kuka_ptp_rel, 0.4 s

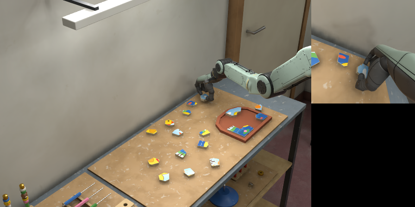R joints 22 37 47 4 -47 -7, 764 -252 29, 0 -1 -100, 96 -29 0, 22, tips 23 27 129, 22 85 131, 8 52 83, -13 48 73. Torso joints 723. Base. Camera -359 1302 1227, 58 -61 -54, -74 -68 -2

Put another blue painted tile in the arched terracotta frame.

PTP_REL {A1 2.63, A2 -3.45, A3 10.25, A4 10.79, A5 -9.38, A6 -18.22}
GRIP(7.7)
SET_middle({middle_x 0.0, middle_y 0.2, middle_z -4.9})
SET_ring({ring_x 0.0, ring_y 1.3, ring_z -3.0})
